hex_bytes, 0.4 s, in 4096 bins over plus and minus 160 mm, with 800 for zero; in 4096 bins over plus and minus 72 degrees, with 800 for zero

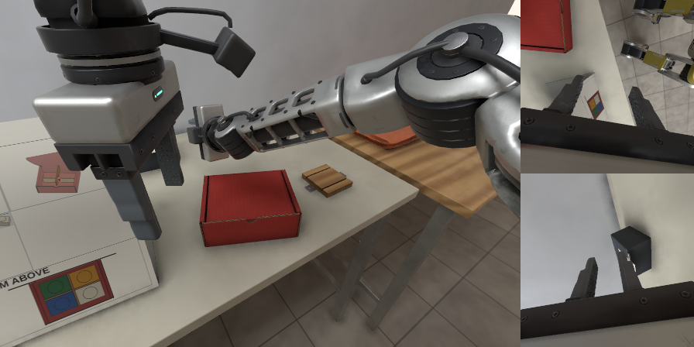R -157 246 517, -57 30 77, 9 95 -31, 30. L -102 161 179, 0 100 0, 0 0 -100, 67. Base. Head 0 36. Camera 391, 0 59 81, 100 0 0

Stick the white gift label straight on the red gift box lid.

7F87FF800800800800B997F87FF80080080080063183180086E800800
